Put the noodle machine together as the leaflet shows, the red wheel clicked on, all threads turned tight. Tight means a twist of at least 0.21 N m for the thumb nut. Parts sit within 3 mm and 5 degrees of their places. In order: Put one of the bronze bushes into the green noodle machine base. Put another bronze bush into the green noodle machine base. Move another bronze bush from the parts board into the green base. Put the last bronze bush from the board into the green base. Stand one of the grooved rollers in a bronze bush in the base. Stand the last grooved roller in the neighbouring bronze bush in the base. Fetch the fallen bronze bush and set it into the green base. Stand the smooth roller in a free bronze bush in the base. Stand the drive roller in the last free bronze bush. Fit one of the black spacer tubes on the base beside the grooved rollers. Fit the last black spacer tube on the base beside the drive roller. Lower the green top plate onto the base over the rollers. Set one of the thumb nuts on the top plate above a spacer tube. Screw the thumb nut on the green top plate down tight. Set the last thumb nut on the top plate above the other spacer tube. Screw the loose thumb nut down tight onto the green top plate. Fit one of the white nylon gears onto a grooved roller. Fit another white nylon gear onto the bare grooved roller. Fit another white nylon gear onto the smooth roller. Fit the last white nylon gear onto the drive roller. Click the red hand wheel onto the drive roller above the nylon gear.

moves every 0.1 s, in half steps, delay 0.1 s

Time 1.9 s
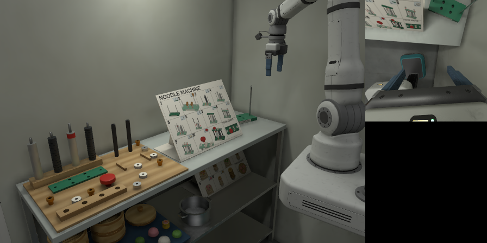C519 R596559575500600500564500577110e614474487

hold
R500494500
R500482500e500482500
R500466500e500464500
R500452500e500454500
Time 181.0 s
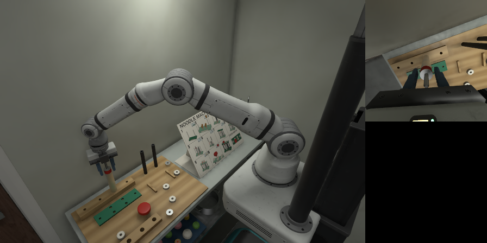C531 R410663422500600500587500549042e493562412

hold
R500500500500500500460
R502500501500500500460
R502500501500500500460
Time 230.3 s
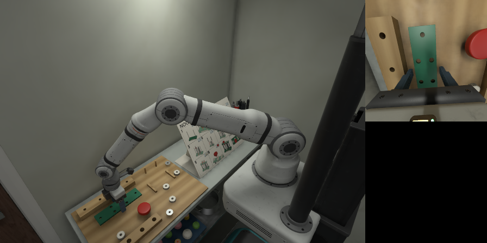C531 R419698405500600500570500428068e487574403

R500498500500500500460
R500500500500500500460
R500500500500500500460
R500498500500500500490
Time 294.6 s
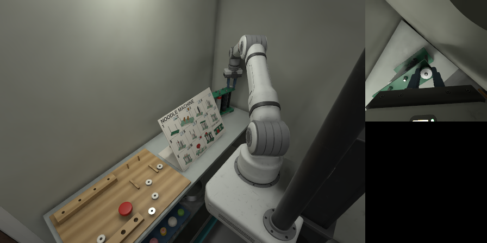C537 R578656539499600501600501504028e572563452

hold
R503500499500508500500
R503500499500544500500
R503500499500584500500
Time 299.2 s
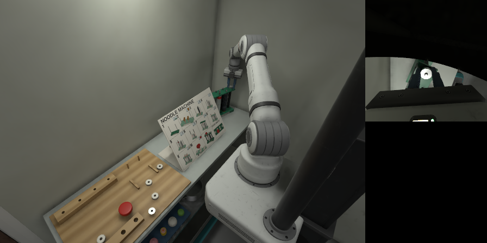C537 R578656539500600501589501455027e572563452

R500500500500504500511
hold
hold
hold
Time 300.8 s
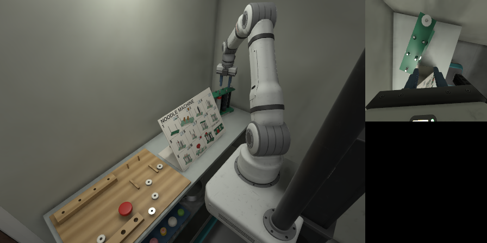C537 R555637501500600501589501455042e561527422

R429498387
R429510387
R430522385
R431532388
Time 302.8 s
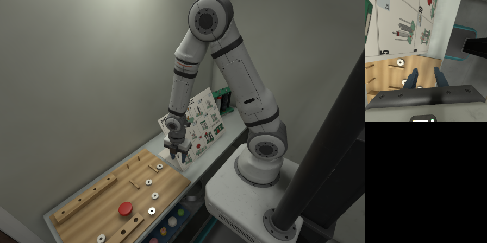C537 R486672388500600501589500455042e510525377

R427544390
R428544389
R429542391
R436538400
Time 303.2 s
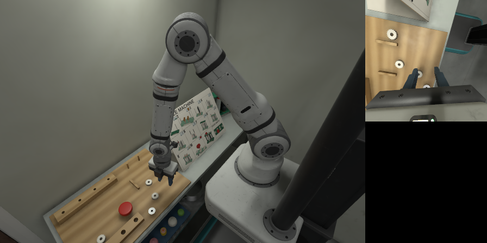C537 R471681365500600501589500455042e497534362

R443536412
R455534435
R470528459
R485516481
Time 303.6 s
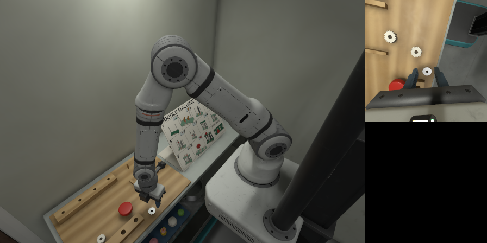C537 R461689348500600501589500455042e491542352

R495506493
hold
hold
R503512499
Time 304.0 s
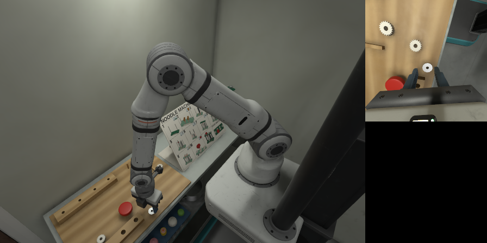C537 R460690347500600500589500455042e490543351

R505524498
R505528498
R500526500
R500520500
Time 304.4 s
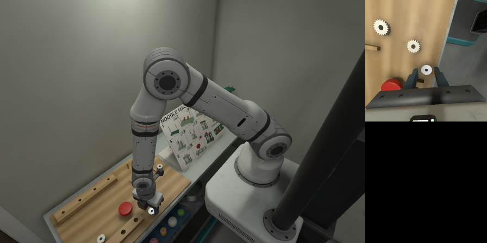C537 R461695346500600500589500455042e487547350

R500512500
hold
hold
R500500500500498500460
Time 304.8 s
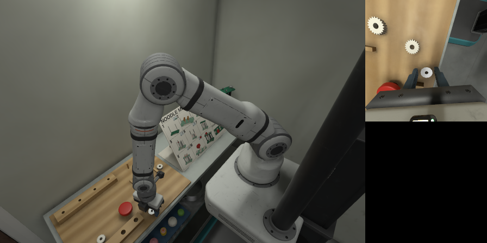C537 R461697346500600500589501455042e486548350

R500500500500498500460
R500500500500500500461
hold
R500496500
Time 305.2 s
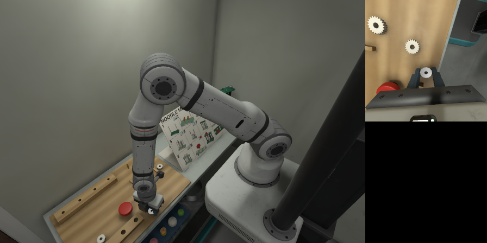C537 R461697346500600500590501456029e486548350

R500480500
R502466501
R502472501
R500488500
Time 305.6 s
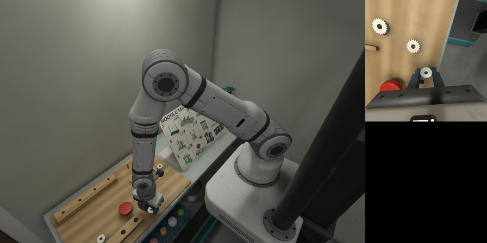C537 R461693347499600500590501456029e489544351

hold
hold
R503478504
R507458513500498500500
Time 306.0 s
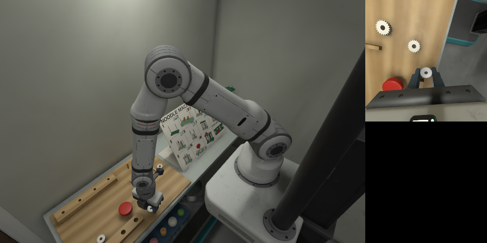C537 R461692347500600500590500456029e490543351

R519446537500494500500
R531444565501490498500
R541444588500488500500
R548444601500484500500
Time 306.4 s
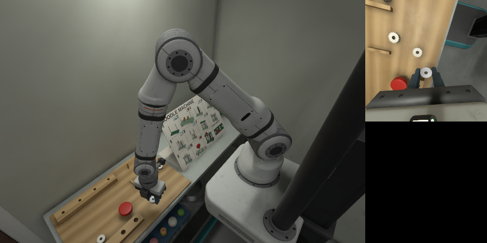C537 R465680356500600500592500460029e499532360

R551442607501484498500
R551442607501484498500
R551442607501484498500
R550442609501482498500
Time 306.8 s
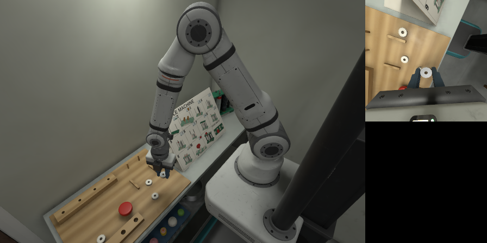C537 R476668378499600499596500471029e514522374

R550442609501482498500
R550444609501484498500
R550444609503484499500
R550442609503484499500
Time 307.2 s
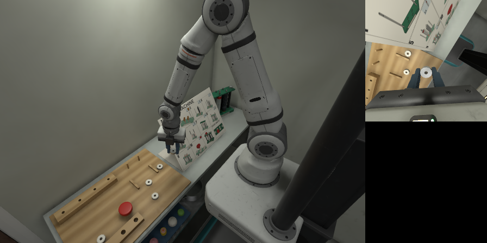C537 R486656401500600499599500483029e530516381

R550442609501482498500
R550442609501482498500
R550442609500484500500
R550440609500484500500
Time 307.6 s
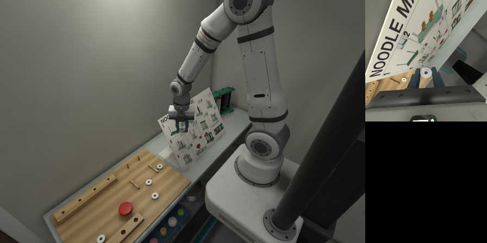C537 R497644424500600499600500496029e543513385

R549442611501484498500
R548442612503484499500
R549444611503482499500
R551448612501482498500
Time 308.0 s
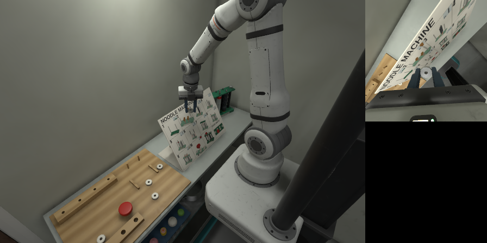C537 R508632447499600499600501507029e549513389

R551460616501482498500
R553474622501482498500
R554486622503482499500
R554494622502482501500
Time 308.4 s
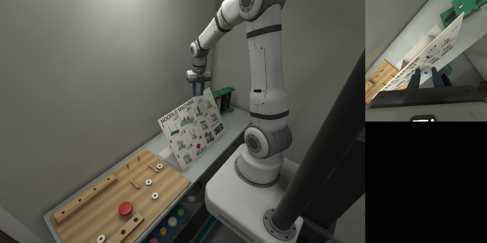C537 R519624471499600499598501521029e550516400

R555498621500482500500
R554500622501482498500
R554502620503482499500
R552508614502482501500
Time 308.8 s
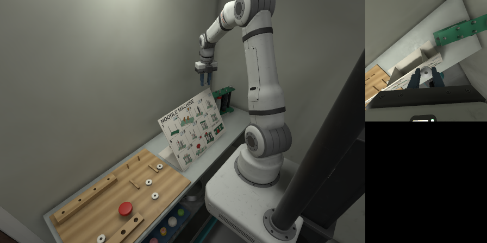C537 R530624496499600499594501534029e552525417

R545532597500486500500
R533558577501490498500
R519580549503492499500
R511590526
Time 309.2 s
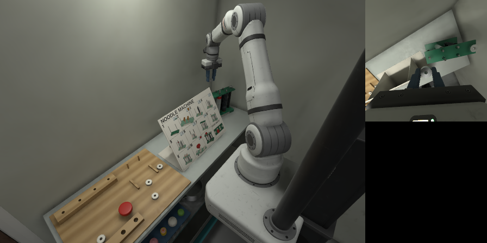C537 R539632515499600499591501543029e554537432

R506578510
R501558503
R497528501
R498510499
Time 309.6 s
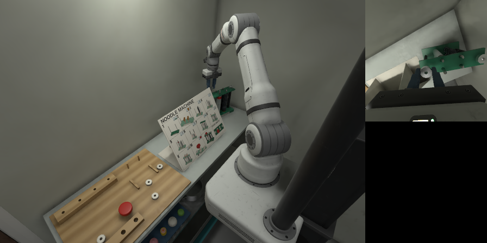C537 R540647517499600500590501544029e553542437

R500498500
hold
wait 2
R501500498
R501504494
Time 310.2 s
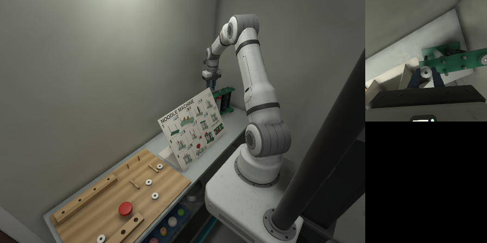C537 R540648517499600500590501544029e553542437

R503506490
R503506490
R503504490
R503506490
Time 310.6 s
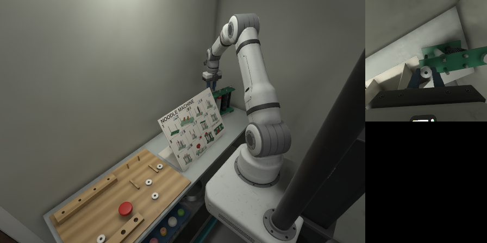C537 R541649515499600500590501543029e554541436

R503506490
R503508495
R501510498
R500512500
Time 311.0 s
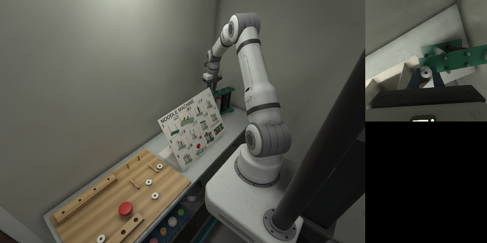C537 R541651514499600500590501543029e554541436

R500510500
R500508500
R500510500
R500510500
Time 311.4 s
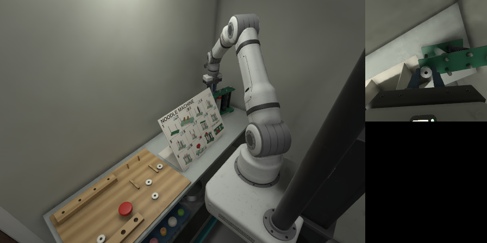C537 R541653514499600500590501543029e554542437

R500508500
R500504500
hold
hold
R500502500500544500500
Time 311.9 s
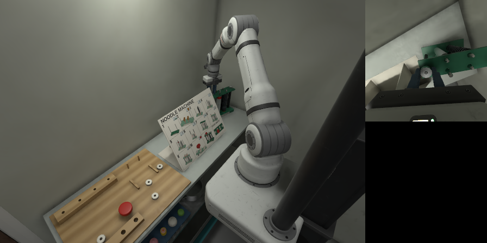C537 R541654514499600500590501543029e554543438

R500502500500590500500
R500502500500612500500
R500502500500614500500
R500502500500614500500
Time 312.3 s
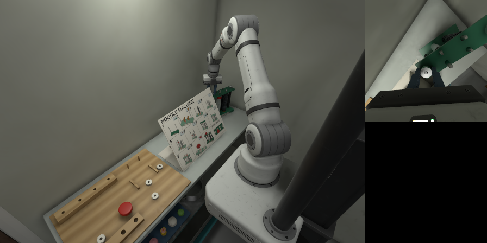C537 R541654514499600500599501484029e553542438

R500502500500612500500
R500502500499612502500
R500502500499606502510
R500502500500568500508
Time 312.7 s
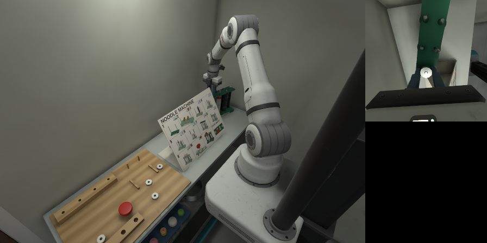C537 R541654514499600500548501412029e554543438

R500502500500526500500
hold
R500500500500492500500
R500500500500456500500
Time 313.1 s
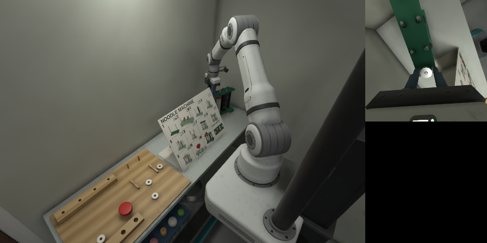C537 R541655514499600500538500408037e553543438

R500500500500418500500
R500500500500396500500
R500498500500392500500
R500498500500392500500
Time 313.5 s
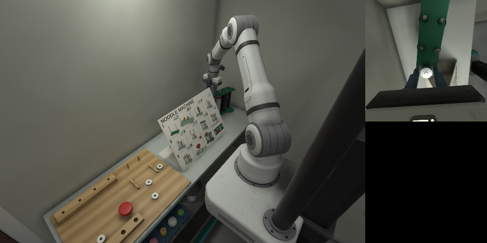C537 R541655514499600500583501445037e553543438

R500500500500392500500
R501500498500392500500
R501500498500400500463
R500500500500436500500
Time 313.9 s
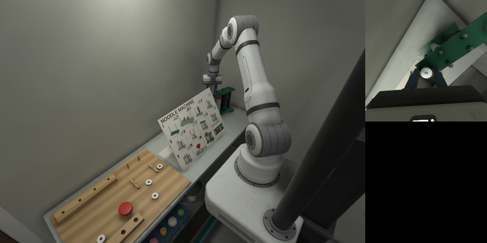C537 R541655514499600500598501519037e553543438

R500500500500474500500
hold
hold
hold
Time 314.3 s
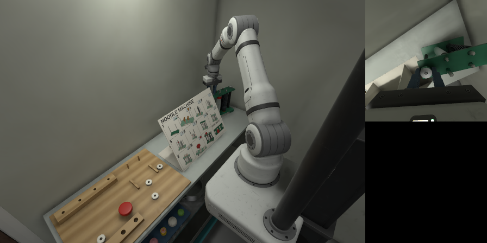C537 R541655514499600500592501538029e553543438

R500498500500508500500
R500498500500544500500
R500500500500584500500
R498500499500604500500
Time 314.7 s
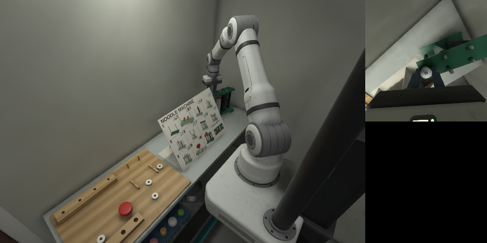C537 R541655514499600500600501499028e554543438

R498500499500608500500
R498500499500608500500
R498500499500608500500
R498500499500608500500
